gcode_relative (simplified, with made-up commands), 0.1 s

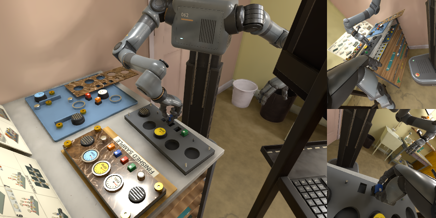R 465 19 950, 0 0 -100, -75 66 0, 11, tips 16 30 123, 25 65 125, 6 51 124, -14 43 56. L 201 401 1002, 0 0 -100, -50 87 0, 96, tips 17 13 122, 29 -106 123, 6 -107 125, -18 -107 121. Base. Camera 1136 294 1533, -73 -33 -60, -43 90 1

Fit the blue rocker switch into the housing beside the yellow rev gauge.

T1 G91 G1 X-0.1 Y0.2 Z-0.5 A0.0 B0.0 C0.0 S0.0
